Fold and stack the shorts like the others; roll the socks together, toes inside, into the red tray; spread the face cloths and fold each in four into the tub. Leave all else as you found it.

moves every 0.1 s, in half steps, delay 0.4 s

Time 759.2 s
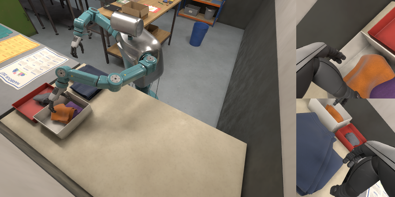C552 R370677499499600497462497408060t515509624i521585625m504584625e384638594 L375684380500600500550500587096t515510624i521396624m504395625e459653401

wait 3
L501500499
hold
L501500499
hold
hold
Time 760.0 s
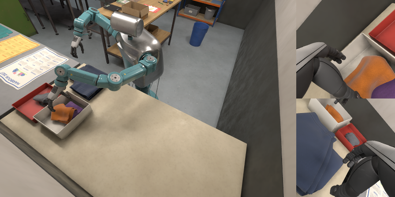C552 R370677498499600497462497408060t515509624i521585625m504584625e384638594 L375683380500600500550500587096t515510624i521396624m504395625e459652402

L500504497
L497508495i500501501m500501500
L494516492
L492524491t501498501i500502501m500502500
L491532486
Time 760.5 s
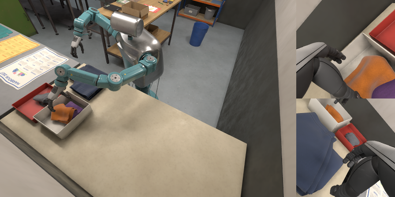C552 R370677499499600497462497408060t515509624i521585625m504584625e384638594 L375683379500600500550500587096t515510624i521396624m504395625e459652401

L491536484t500497501i500503500m500503500
L491536486500500503500t500494502i500503501m500501501
L492536491t500498500i500501500m500502500e500512500
L495540493t500498500i500501500
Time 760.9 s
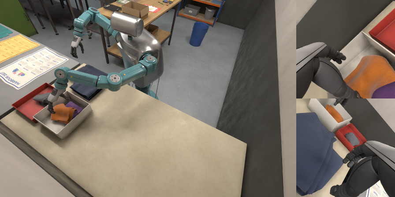C552 R370677499499600497462497408060t515509624i521585625m504584625e384638594 L374687377501600500550500587096t515510624i521397625m504397625e458654402

L498540496t500494501i500506501m500503500
L500542500t500501500i500499499m500501500
L500540500t500496501i500495499m500502500
L499536501t500503499i500491498m500500499
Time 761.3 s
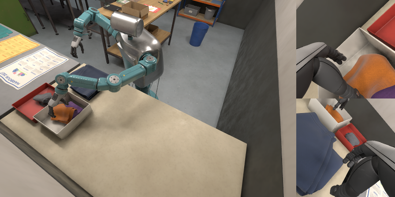C552 R370677498499600497462497408060t515509624i521585625m504584625e384637594 L372696375499600500550500587090t515505625i521402626m504399625e458657403

L499532501t500501500m500501500
L499522501t500493501i500501500m500503500
L500514500t500486502i500508502m500505501
Lt500482501i500510502m500506500
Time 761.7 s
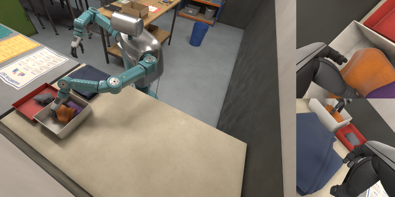C552 R370677498499600497462497408060t515509624i521585625m504584625e384638594 L372703375499600500550500587086t515503625i521404627m504401625e458661403

Lt500489500
Lt500492500i500505501m500504500
Lt500492499i500506500m500505500
Lt501492499i500507500m500505500
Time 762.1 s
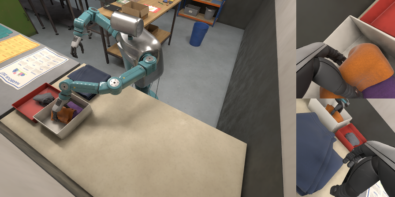C552 R370677498499600497462497408060t515509624i521585625m504584625e384638594 L372708375499600500550500587076t515495627i521404627m504404626e458664403

Li500506499
Lt501493498i500507498m500506499
Lt500492497i500510497m500512499
L501500501t500496498i500507498m500510499
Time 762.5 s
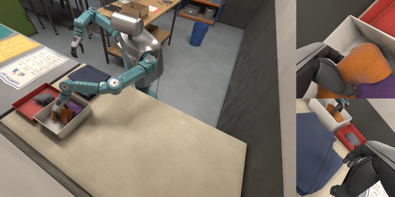C552 R370677499499600497462497408060t515509624i521585625m504584625e384638594 L372708375499600500550500587059t515484626i521412628m504410625e458664403

Lt499502499i500502499m500505500
Lt499510501i500496500m500498501
Lt499513501i500495500m500495501
Lt500512500i500495500
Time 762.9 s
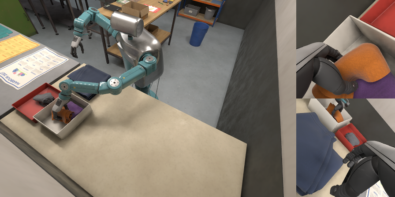C552 R370677498499600497462497408060t515509624i521585625m504584625e384638594 L372708375499600500550500587041t516476624i521421626m504418625e458664403

Lt500507500
hold
hold
Lt500496500i500503500m500503500
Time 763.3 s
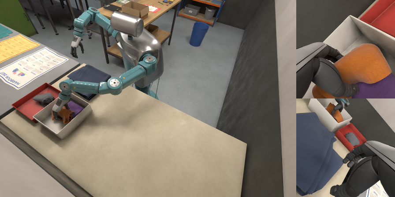C552 R370677499499600497462497408060t515509624i521585625m504584625e384638594 L372708375499600500550500587053t515486624i521418625m504417625e458664403

Lt500493500m500502500
L501500501t501486499i500508500m500504499
Lt501480497i500512499m500507499
Li500512499m500507499
Lt500491499i500508499m500506500
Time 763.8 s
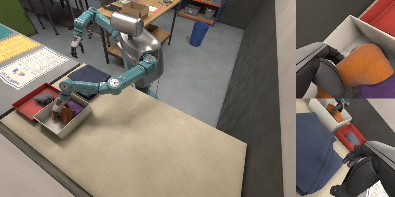C552 R370677498499600497462497408060t515509624i521585625m504584625e384638594 L372708375499600500550500587057t515489624i521417625m504417626e458664403

Lt500498501m500505500
Lt500501501i500503500
Lt500496499i500505499m500505499
Lt500496500i500505500m500504500
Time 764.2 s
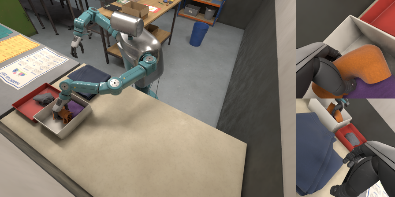C552 R370677498499600497462497408060t515509624i521585625m504584625e384638594 L372708375499600500550500587031t516472622i521427625m504424625e458664403

L500500503t501491498i500508499m500505499
Lt501485497i500511498m500507499
Lt501484495i500512497m500508498
Lt501485496i500511497
L501502501i499511497m500507498
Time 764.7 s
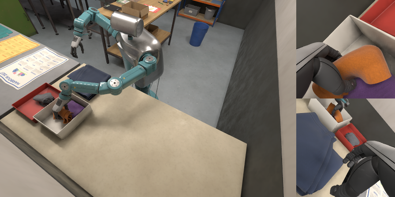C552 R370677498499600497462497408060t515509624i521585625m504584625e384638594 L372708375499600500550500587029t515472623i521429625m504428625e458664403

hold
Lt501486496i499511497
hold
Li500511497m500507498
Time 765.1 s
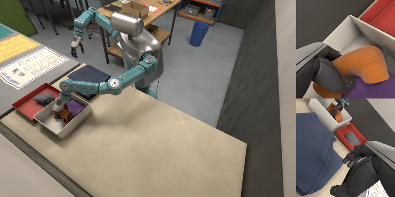C552 R370677498499600497462497408060t515509624i521585625m504584625e384638594 L372708375499600500550500587021t515468623i521432625m504431625e459664403

L501500501
Li500512497
hold
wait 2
Lt502485495
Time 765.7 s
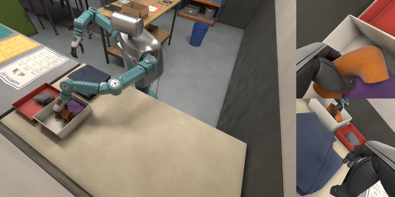C552 R370677498499600497462497408060t515509624i521585625m504584625e384638594 L373708376499600500550500587021t515468623i521433625m504432625e459664402

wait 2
L499496501
L499492501
L500484500
L500476500
L500468500
L500466500
L500464500
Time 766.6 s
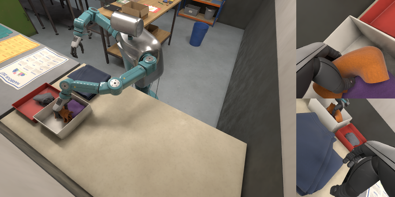C552 R370677498499600497462497408060t515509624i521585625m504584625e384638594 L373706376499600500550500587020t515468623i521433625m504432625e459663402

L501464501
L504464501
L504464501
L504464501e500476497
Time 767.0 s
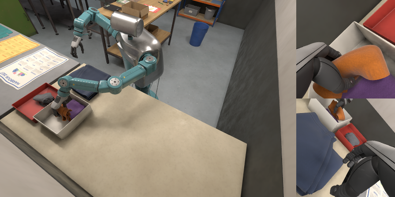C552 R370677498499600497462497408060t515509624i521585625m504584625e384638594 L373700376499600500550500587020t515467623i521433625m504432625e459661402

L501466501e500474500
L501468501
L501474501
L501482501
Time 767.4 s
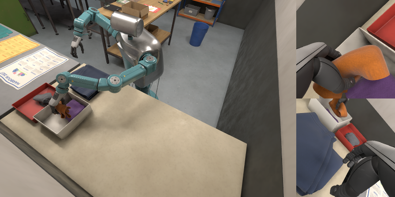C552 R370677498499600497462497408060t515509624i521585625m504584625e384638594 L373693376499600500550500587020t515467623i521433625m504432625e459657402

L501488501
hold
hold
hold
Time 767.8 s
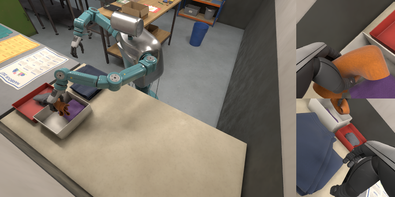C552 R370677498499600497462497408060t515509624i521585625m504584625e384637594 L374686376499600500550500587020t515467623i521433625m504432625e459653402

L500496500
L503490503
L506480505
L510474506
L512466508
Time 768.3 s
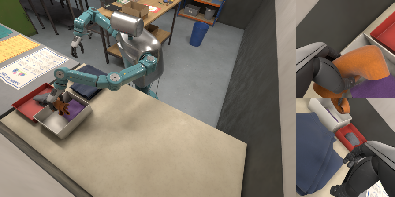C552 R370677498499600497462497408060t515509624i521585625m504584625e384638594 L374685377499600500550500587020t515467623i521433625m504432625e459652402

L513464509
L512464508
L510470506
L506478505
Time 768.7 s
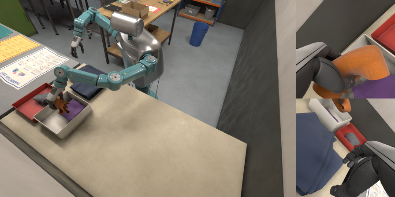C552 R370677498499600497462497408060t515509624i521585625m504584625e384637594 L375682377499600500550500587020t515467623i521433625m504432625e459651401

L504486504
hold
hold
hold
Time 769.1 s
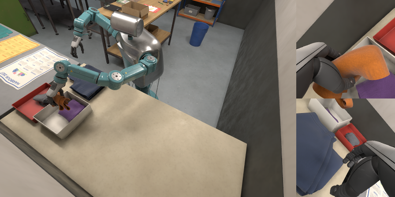C552 R370677498499600497462497408060t515509624i521585625m504584625e384637594 L378675379499600500550500587020t515467623i521433625m504432625e461648400

hold
hold
hold
B498501501
B492505505
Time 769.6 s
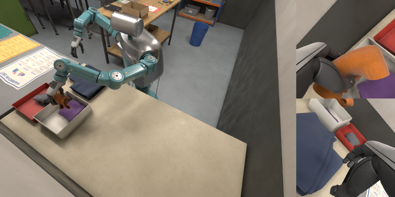C552 R370677498499600497462497408060t515509624i521585625m504584625e384638594 L378673380499600500550500587020t515467623i521433625m504432625e461647400

B483509511
B473513518
B465517523
B458520527
B451523531
B446525534
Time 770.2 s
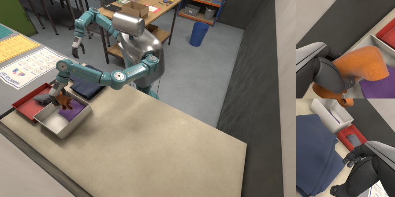C552 R374677497499600497463497407060t515509624i521585625m504584625e387638593 L384673378500600500549500587020t515467623i521433625m504432625e467647400

B443527537
B441528538
B439528539
B439528539
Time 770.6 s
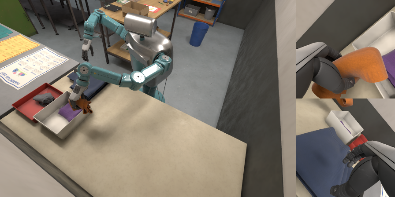C552 R396677490499600497471497404060t515509624i521585625m504584625e401637587 L416673372500600500541500591020t515467623i521433625m504432625e497647401

B442527538
B445526535
B450524532
Lt503486496 B456521529
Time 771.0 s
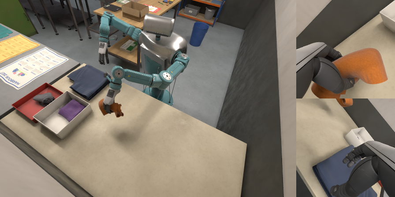C552 R434677482500600497484497401060t515509624i521585625m504584625e428637578 L469673368499600500529500596020t514467623i521433625m504432625e550647409

B462518525
B470514520
Lm500507498 B479510514
B488506508
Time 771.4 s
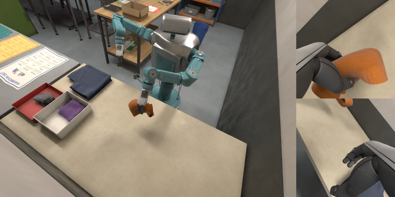C552 R464677480500600497494497400060t515509624i521585625m504584625e447637575 L511673371499600500519500598019t514467623i521433625m504432625e586647418

hold
Lt504485495i499511497
hold
hold
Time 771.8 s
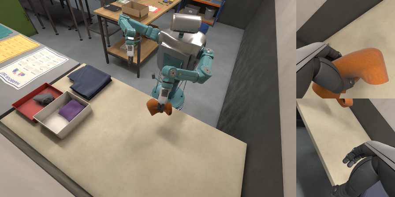C552 R479677480500600497500497400060t515509624i521585625m504584625e455637574 L531673373499600500514500599020t513468623i521434625m504432625e600647423

hold
hold
L497504500
L497508500500502500500
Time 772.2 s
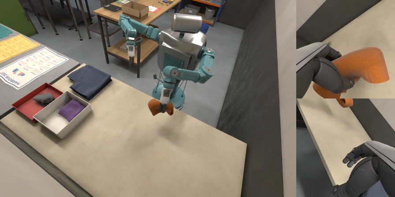C552 R479677480500600497500497400060t515509624i521585625m504584625e456638574 L532673373499600500513500599019t513468623i521434625m504432625e601647424

L494518500497506500500
L489524501496508502500
L486532501496510502500
L486536501496510502500
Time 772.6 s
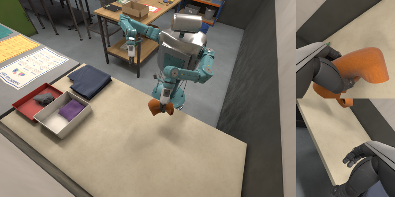C552 R480677480500600497500497400060t515509624i521585625m504584625e456638574 L532673373499600500513500599019t513468623i521434625m504432625e601647424

L487538502494512500500
L486538501494512500500
L486538501494514500500
L487538502496514502500
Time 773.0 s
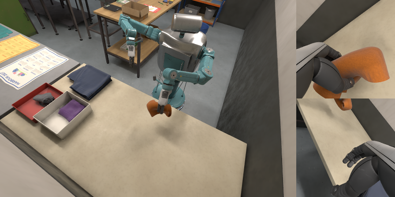C552 R480677480500600497500497400060t515509624i521585625m504584625e456638574 L530679373499600497520503598019t514467623i521434625m504432625e602652423

L489538503495516503500
L490538502493516502500
L492540503494514500500
L493540505496510502500i500512497
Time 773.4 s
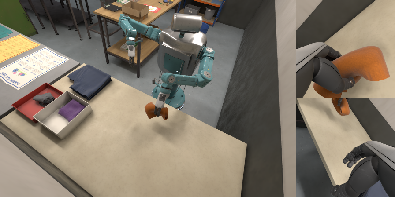C552 R480677480500600497500497400060t515509624i521585625m504584625e456638574 L527686373498600494528506596019t514467623i521433625m504432625e603656423

L495540506497510503500e513518498
L496540504497510503500e513516498
L496538504496510502500
L498540506497510500500
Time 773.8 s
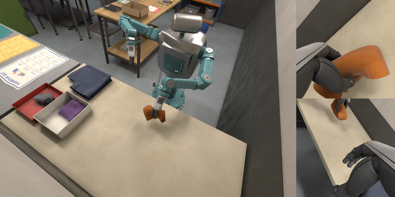C552 R480677480500600497500497400060t515509624i521585625m504584625e456638574 L525694374496599491538510592019t515467623i521433625m504432625e606661422

L504534514501510499500
L511526521504506498500
L514518526507502498500
L517514529508502497500
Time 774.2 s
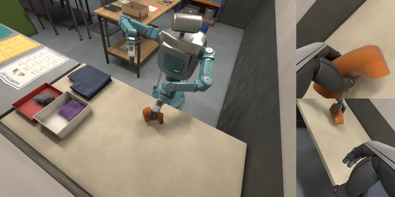C552 R480677480500600497500497400060t515509624i521585625m504584625e456637574 L524704375494599489545513588019t516467623i522433625m504433625e609667422

L519510533508502494500m501507498
L519510533508500494500
L517508529511500494500t500484495i499512496
L516508525511500494500
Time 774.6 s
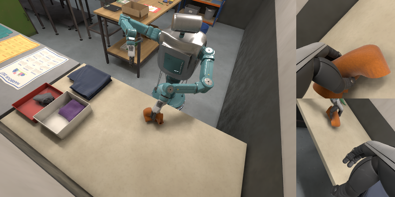C552 R480677480500600497500497400060t515509624i521585625m504584625e456637574 L526709379495599491549510587019t517467623i522433625m504433625e612669421

L509508516510500495500
L505506510508500497500
L505504507505500497500t500489497i500507498m500504499
L505504507t499498500i500501500m499500500
